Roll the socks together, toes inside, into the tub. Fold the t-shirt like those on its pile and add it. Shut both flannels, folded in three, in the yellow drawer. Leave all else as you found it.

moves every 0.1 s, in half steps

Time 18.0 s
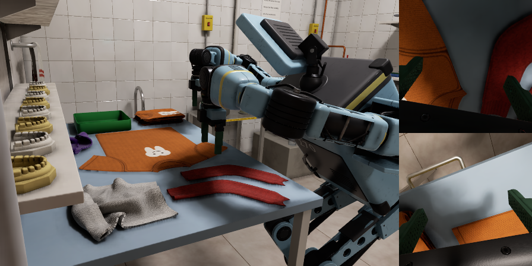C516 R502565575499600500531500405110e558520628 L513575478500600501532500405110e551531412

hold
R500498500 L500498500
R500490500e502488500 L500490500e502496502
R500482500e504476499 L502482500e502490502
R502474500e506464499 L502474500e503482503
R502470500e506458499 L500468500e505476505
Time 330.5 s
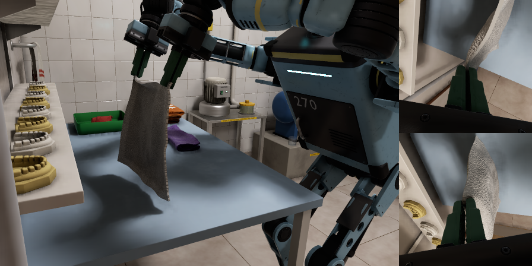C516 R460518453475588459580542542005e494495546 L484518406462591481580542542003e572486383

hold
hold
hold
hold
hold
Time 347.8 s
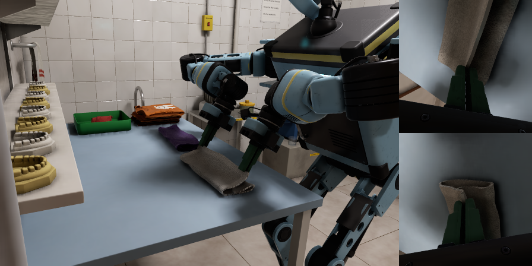C516 R507577483455586476576551540003e495519564 L533577435455586476576551540004e575512375

R507528506497500505500 L509526504497500503500e495514505
R507526506 L507524504497500503500e495514505
R505516503500500502500 L507518504e495510505
R502504500500500502500
L500500500
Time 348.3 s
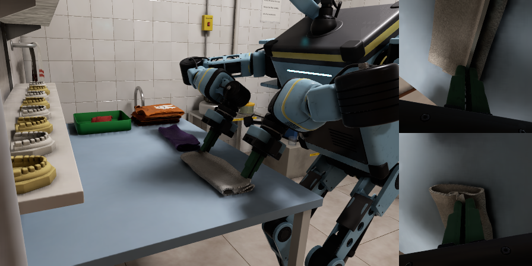C516 R509581484453585475575553539003e496522564 L535581436453585475575553539004e573515376

hold
R500500500
R505502503504500493500 L506502501504500493500
R509504506507500485510 L509504504507500487505
R509502504508500483506 L509502506510500484500
R507500504510500482511 L507500506510500482511
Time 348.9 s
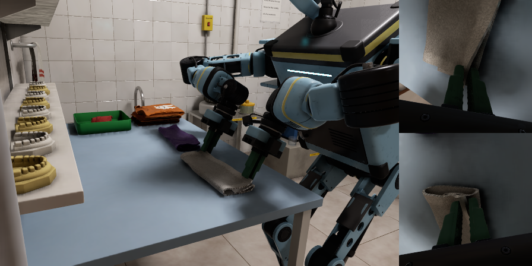C516 R510582485460589479579545542008e496521564 L536582437461589479579545542008e575515375

R507498504510500480500 L507498504510500480500
R508498502510500480509 L507498504510500480508
R508496502510500482500 L505498503510500482500
R509496504510500482500 L507498504510500482500
R513496507511500478500 L511498506512500480500
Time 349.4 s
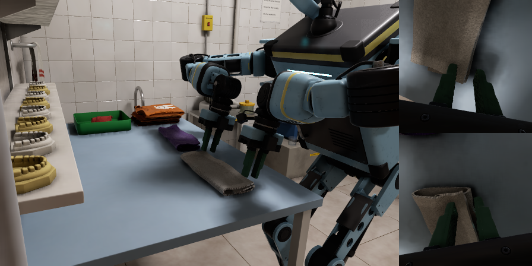C516 R512581486477597488585526545024e495519564 L538581438477597487585526545024e576514373

R517498508511500476504 L516498510513500478504
R519496508511500478500 L518496510513500478500
R517494508510500480504e497488495 L517494508511500478504
R509480506508500483500 L509480504508500483500e500486498
R502466502504500489504 L502466500504500491504
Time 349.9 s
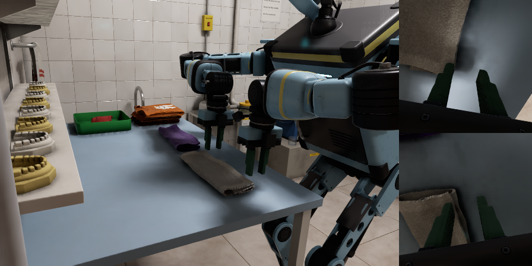C516 R516579488496600498588505547032e495516563 L542579440496600498588504547032e577514372

R496458499503500495500 L496458499503500495500
R493456496503500495500 L494458499503500495500
R483446492 L481446494503500497500
R469434491500500498503 L468436489500500498503
R463430490 L464430488
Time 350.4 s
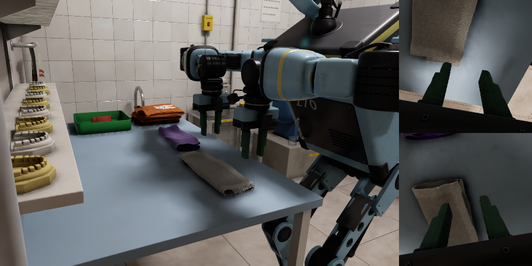C516 R512565486500600500588500547039e494510563 L538565438500600500588500547039e577507372

R461430490 L463428490
R461428490e501462496 L461428490
R465434492e502464492 L466434489
R478460495 L479460493
R492486498
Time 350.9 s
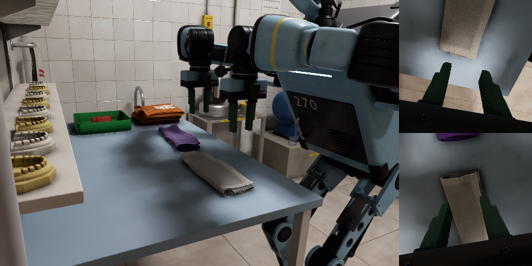C516 R503549484500600500589500546039e495502562 L529549436500600500588500547039e576498375

hold
hold
L500500500
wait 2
B498498500
B497495500
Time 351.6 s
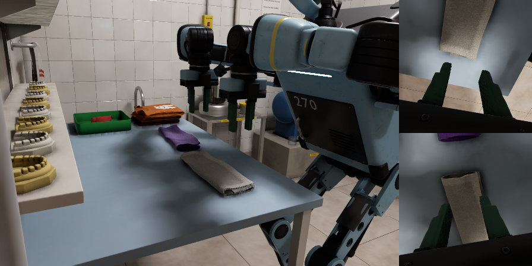C516 R503548485500600500589500546039e495502562 L529549436500600500588500547039e576498375

B495492500
B493489500
B491487500
B490484500
B488482500
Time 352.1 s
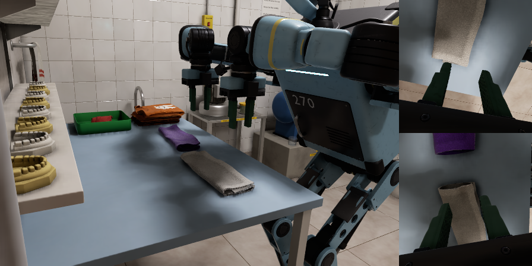C516 R504548493500600500589500546039e495502569 L530549444500600500588500547039e577498383

B486479501
B485477501
B484475500
B482473500
B481471500
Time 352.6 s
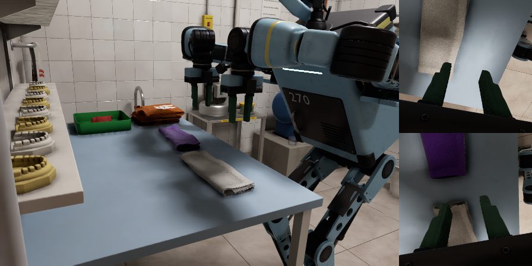C516 R505548509500600500588500547039e497502584 L531549460500600500588500547039e578498398

B480469500
B479468500
B478466501
B476464501
B475463501
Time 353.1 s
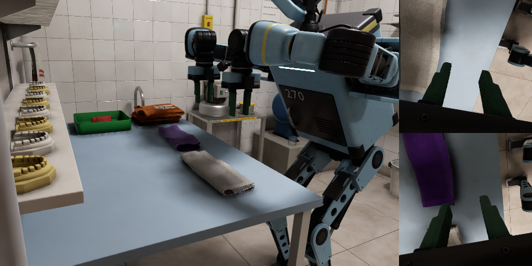C516 R508548530500600500588500547039e499502605 L534549482500600500588500547039e581498419

B475462500
B475462500
B475461500
B474460501
B473460501
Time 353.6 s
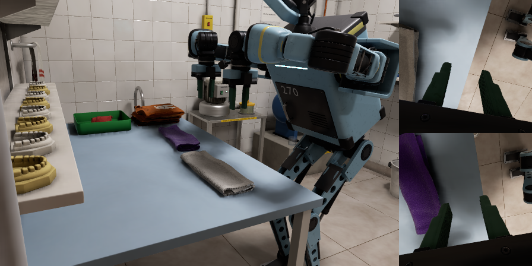C516 R510548555500600500588500547039e501502630 L536549507500600500588500547039e583498444

B473460501
B474460500
B474459500
B474460500
B474461501
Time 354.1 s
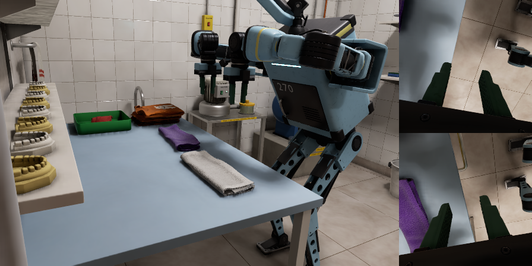C516 R513548581500600500588500547039e504502655 L539549533500600499588500547039e586498470

B475462501
B475462501
B476463500
B477465500
B478467500
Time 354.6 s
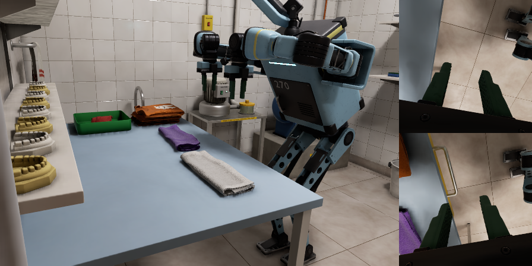C516 R515548604500600500588500547039e506502679 L542549556500600499588500547039e589498493

B479468500
B480470500
B482472501
R500500498 B483474501
B484476500
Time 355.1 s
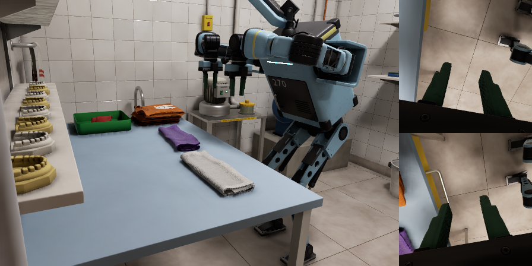C516 R517548622500600500588500547039e508502698 L543549574500600499588500548039e591498512

B485478500
B487480500
B489482500
B491485500
B492488501
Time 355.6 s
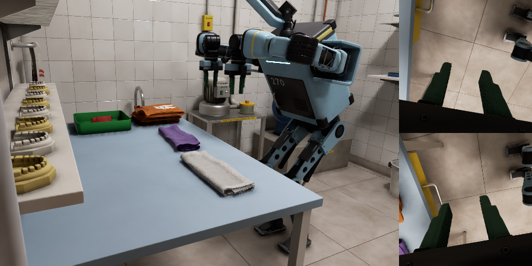C516 R518548634500600500588500547039e509502710 L544549586500600499588500548039e592498525

B493490501
B495493500
B497496499
hold
hold
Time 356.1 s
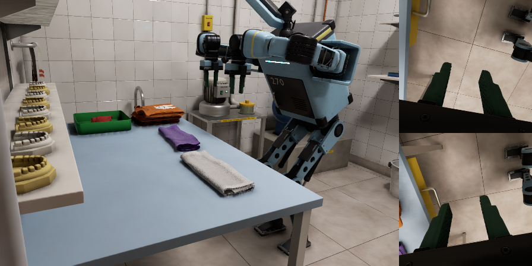C516 R518548637500600500588500547039e509502714 L545549589500600499588500548039e592498529

hold
hold
hold
R492512507496504511504
R483524513491506521508
R478530516489508524500
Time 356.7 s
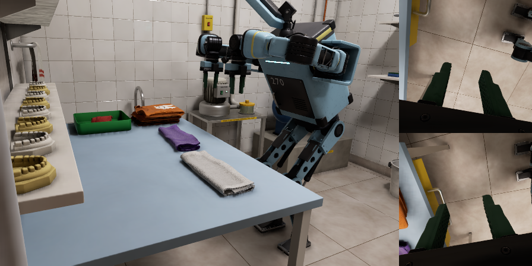C516 R517551638492600497589508545047e510503717 L545549589500600500588500548039e592498529

R478530516490508527503
R478530516490508527500
R478528516489508524503
R478528516489508524500
R480526516491506525504
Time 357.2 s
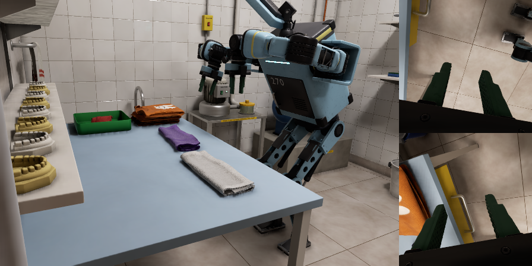C516 R511558642469594488587533536053e512507725 L545549589500600500588500548039e592498529

R480526516490506527500
R478526516490508527503
R480528516491508525500
R481524514491506523500
R488514510493504515500
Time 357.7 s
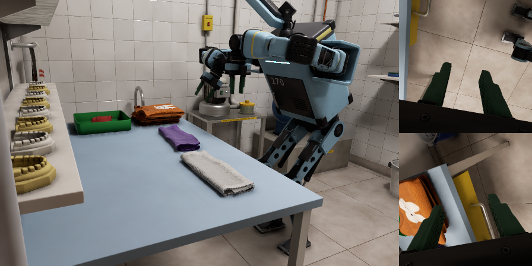C516 R506565646448583482579555527060e514513731 L545549589500600500588500548039e592498529

hold
hold
hold
R509522479498498508500e489508473
R515544460497494514500
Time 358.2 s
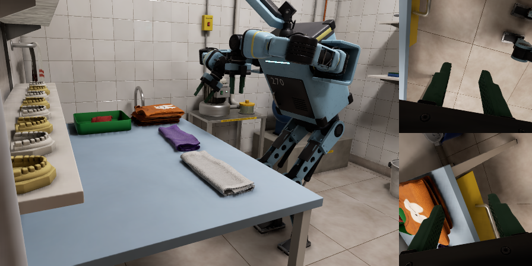C516 R506567646444581481576559526060e514514730 L545548589500600499588500548039e592498529

R519554451494492517500
R519554451494494517500
R520552453494494517500
R520552453494492517500
R518552453494492517500
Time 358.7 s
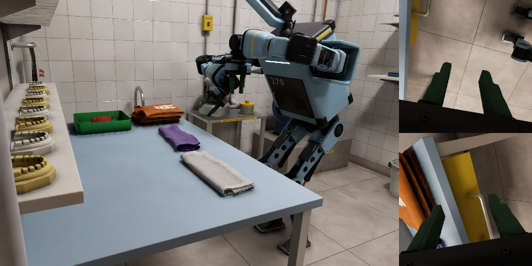C516 R511582632434570473564572527060e510527714 L545549589500600499588500548039e592498529

R519552451495492515497e502542441
R512548452495494515500e504538442
R507544450493494515496
R506544452493492513500
R504542452493492513497
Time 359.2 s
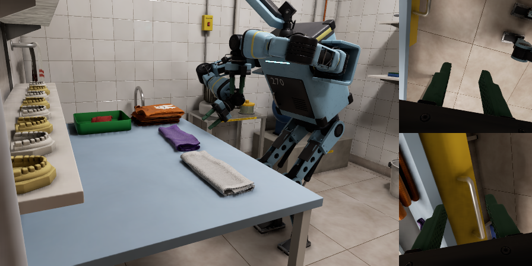C516 R515595619427558464552581526053e512538699 L545549589500600499588500548039e592498529

R504542452493494515500
R506540454493494513500
R504524472496496507500
R500508490
R500500500
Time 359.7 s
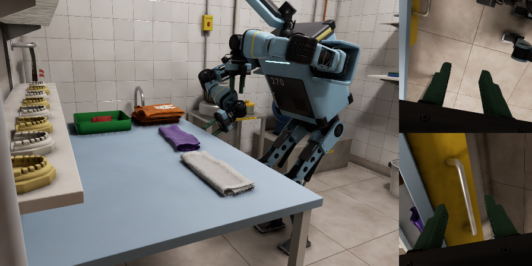C516 R516602610424550459544587524050e515545691 L545549589500600499588500548039e592498529

hold
hold
hold
R489508485500500500497e501496488
R478516471498502500495e503500478
R473520466e505504475
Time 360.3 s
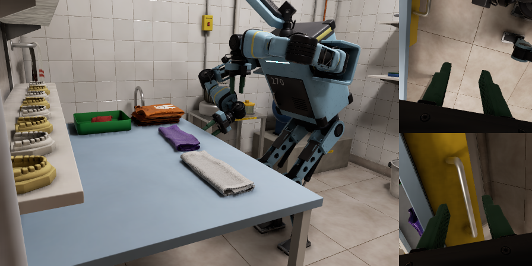C516 R513604607424550459544587524045e516545689 L545549589500600499588500548039e592498529

R474522468500502500497
R474520468
R476520468
R477516475498500500500
R481514484
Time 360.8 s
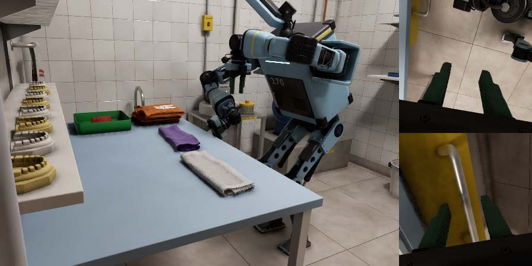C516 R506609598423550460544587523042e518547683 L545549589500600499588500548039e592498529

R484512488
R484512488500500500496
R482510488
R484510490
R491506494e500496492
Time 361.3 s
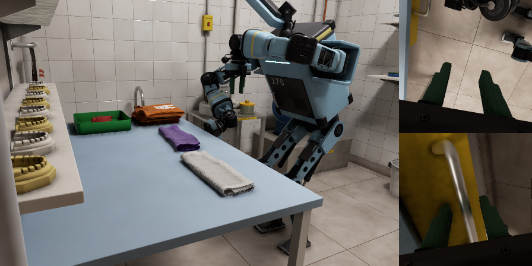C516 R502612595423550460544587523038e519548681 L545549589500600499588500548039e592498529

hold
hold
hold
hold
hold
R500500500500500500462
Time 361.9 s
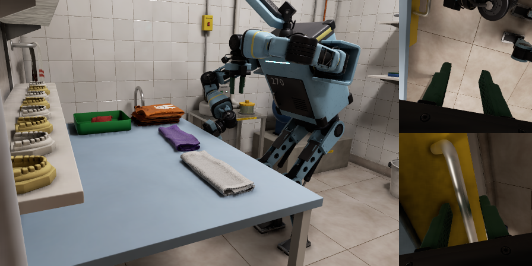C516 R502613595423550460544587523038e518547681 L545549589500600500588500548039e592498529

hold
hold
hold
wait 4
R505498503
R515498507
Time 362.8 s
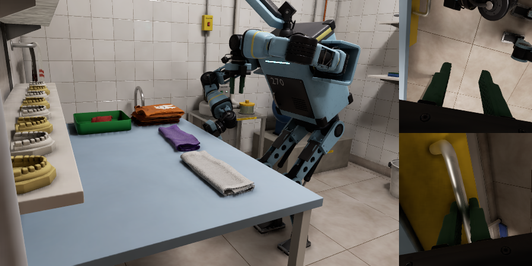C516 R502613595423550460544587523012e518548681 L545549589500600500588500548039e592498529

R531498517
R548498525
R555498528
R555498528e503508505
R555498528
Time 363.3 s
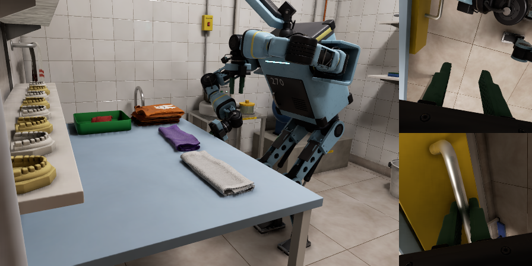C516 R511613600423550460544587522012e519550683 L545549589500600500588500548039e592498529

R555500528502500500500
R555500530
R555500530
R555500530
R555500530e508512500
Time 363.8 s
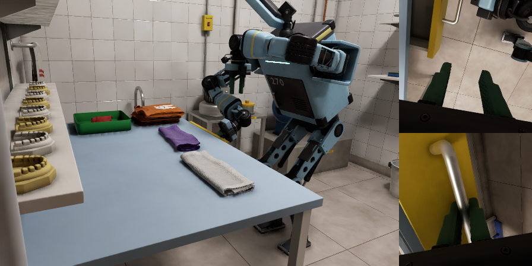C516 R522613606423549460544587522012e521554684 L545549589500600500588500548039e592498529

R555500530e509512498
R555500530e511516498
R557500531
R555500530
R555500530
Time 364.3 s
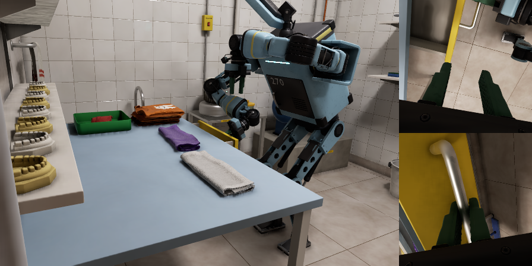C516 R534613612423549460544587522012e524558684 L545549589500600500588500548039e592498529

R553502530
R538502522
hold
hold
hold
R516502512
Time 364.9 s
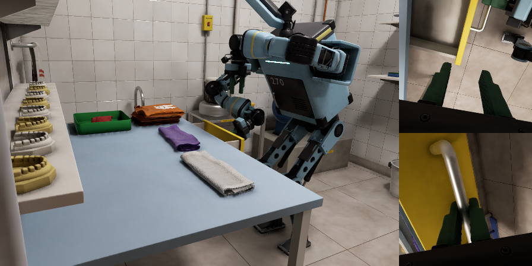C516 R540612615423549460544587522012e526560684 L545549589500600500588500548039e592498529

R523502515
R521502515e503502495
Re501500494
hold
hold
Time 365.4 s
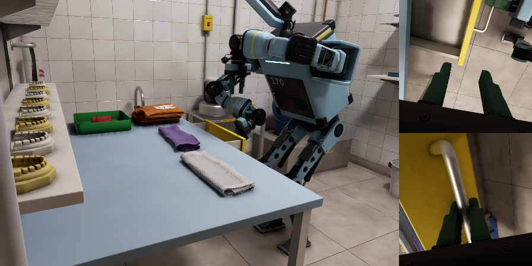C516 R542612616423549460544587521012e526561683 L545549589500600500588500548039e592498529

R523502515e512518511
R536502522504498499500e522532521
R544502526e528538524
R544504526e529538525
R542504525e529536525
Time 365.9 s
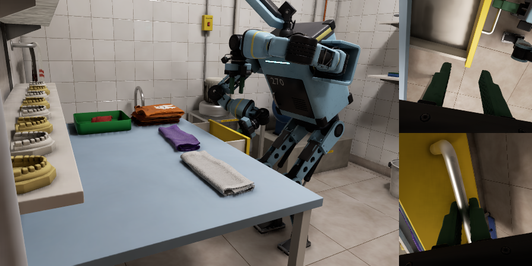C516 R548612619423549460544587522012e531567688 L545549589500600500588500548039e592498529

R542504525e531536527
R544504526e533536528
R542504525e533532526
R529504518e522520519
hold
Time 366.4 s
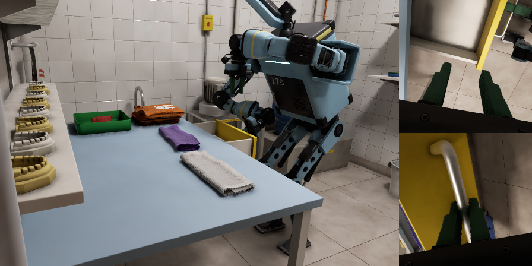C516 R556612623423549460544587521012e538575693 L545549589500600500588500548039e592498529

hold
hold
R507504508504498499528
R503504507e504506511
Re505506513
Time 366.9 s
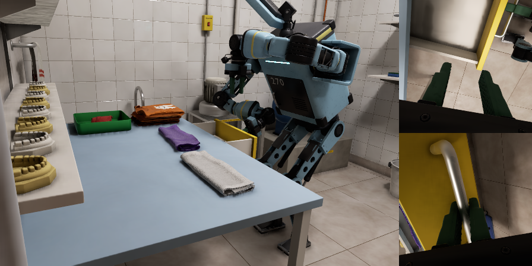C516 R556612623423549460544587522012e539576694 L545549589500600500588500548039e592498529

hold
hold
R502500500
hold
hold
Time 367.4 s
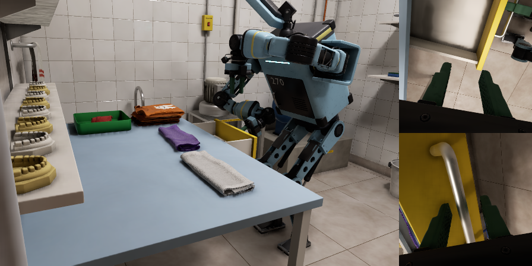C516 R556612623423550460544587523040e539576695 L545549589500600500588500548039e592498529

hold
R511492506504500489500e507506514 L500500498500502500500
R522482511511500478500e515514526 L503500495500504500500
R526478512514500472500e521518527 L503500495500504500500
R525480509514500472500e522516521 L503500495500504500500
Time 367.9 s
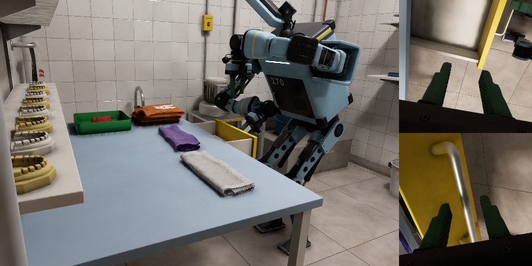C516 R560609625432564465557576530040e542578699 L545549588500600500589500545039e593499528

R515480505514500472500e512508511 L506500489500508500500
R506478499515500470500 L510500484500514500500
R503478497516498471500 L510500482500516500500
R503478497516498471500e489492483 L510500482500514500500
R503476497515500470500e458466466 L510500484500514500500
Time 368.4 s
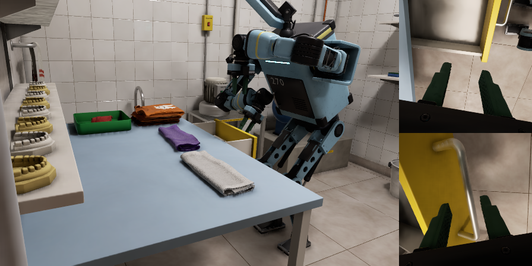C516 R562603625453585475575553540040e542578699 L548549584500600500594500534039e596499525

R501476496515500470500e445452462 L510500484500516500500
R501476496516500471500e457460470 L510500482500516500500
R502474498517500469500e472470478 L510500480500516498500
R493462494515506470500e468464477 L511502476500520500500
R482452490512512474500e458454475 L515504470498528500500
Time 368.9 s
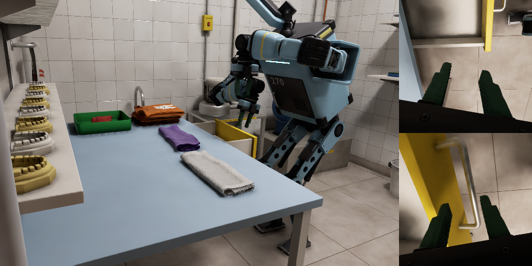C516 R561595624477597488586526543040e531568691 L551549578500600500598500517039e601500521

R478448489510516473500e456444478 L518502465496530499500
R477448491512516474500e455438482 L516502465496530499500
R477446491512516474500e458434485 L516502465496530499500
R480446490509516475500e461434490 L515504466496530499500
R479456493505522485500e468442497 L512504472498528500500
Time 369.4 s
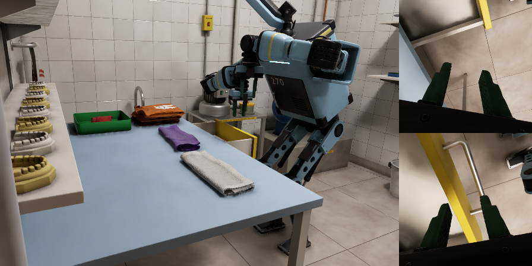C516 R555581621499600499595501531040e519551686 L555550569500600496599500489039e608501516

R478468497503530495500e475452503 L509504477498526500503
R478472499500534500500e478456506 L507502479498524500500
R478472497500532500500e478454506 L506502481498522502500
R478472497500532500500e480454506 L507504479498522502500
R476472497500532500503e482452508 L507504479498522500500
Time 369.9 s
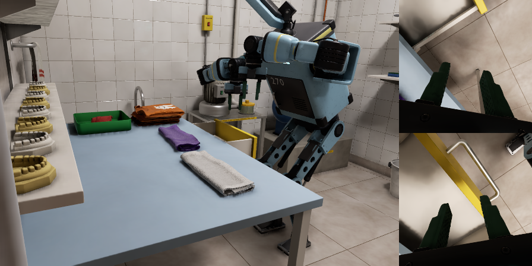C516 R549573621500600500600500501041e513539687 L557550563498600495594500467042e613502513

R476472499500532500500e484452509 L506504481498522500500
R478472499500532500500e486452507 L506504481498524500500
R478472497500532500500e486452507 L507502479498524500500
R478474497500534500500e488450508 L505502478500522502500
R482478498500534502500e490454510 L504502482500522502500
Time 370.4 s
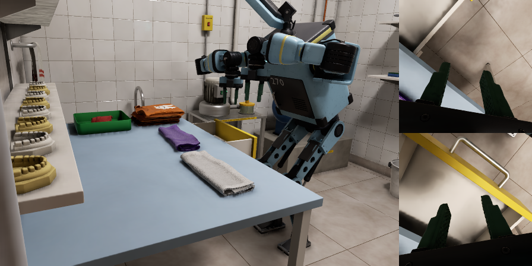C516 R543566620500600500596500471043e509525690 L558551557496600494585500448042e618504511

R484484501500534502500e494460509 L503502484498524502500
R484488501498534502500e496474511 L501504486498524500500
R484490501498534502500 L501504486500522500500
R485490501498534500500 L501504486500522502500
R486486499500534502500 L501502486498522502500
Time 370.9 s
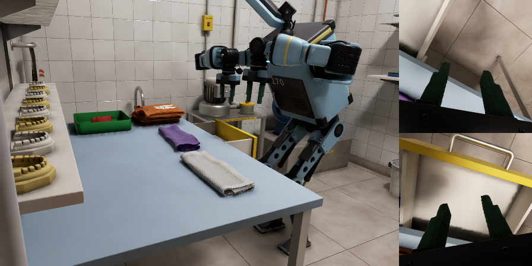C516 R538563621499600498581500442043e508519692 L559552554494600494572500430042e622505509

R484488501500536502500 L501502486498524502500
R484488501500534502500 L501502484500524502503
R485490501498534502500 L501504486500522500500
R486488499498534502500 L501504486498522500500
R484488501500534500500 L501502486498522502500
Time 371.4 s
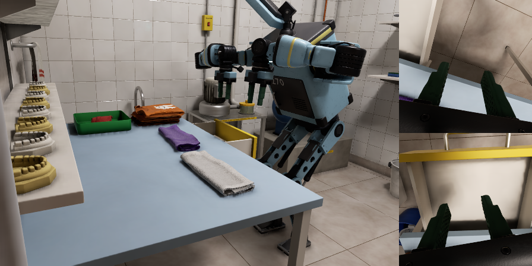C516 R534559621497600498558500419043e508518693 L559553550492600494555500417045e625506508

R485488501500532500500 L503502486500522502500
R492494500500520500500 L502502492500514500500
hold
hold
hold
B501500500
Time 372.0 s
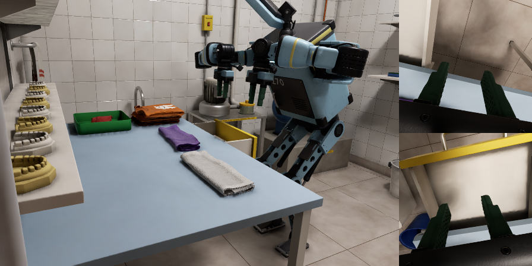C516 R532558621497600498548500412043e508517694 L559553548491599495548500412045e627506508

B509503499
B523507498
R497502495500500500500 B537512497
B547515497
B551516497
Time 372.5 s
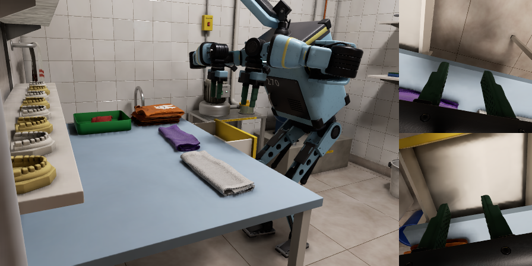C516 R522558611497600498547500412043e498517684 L548553538491599495547500412045e616506497

B547514497
B538511497
B524507498
hold
hold
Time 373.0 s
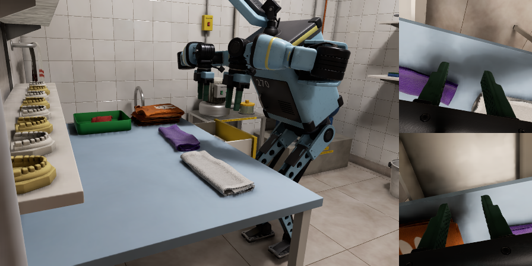C516 R508559599497600498547500412043e485517673 L533554526492600495547500412045e602506485

hold
hold
hold
hold
hold
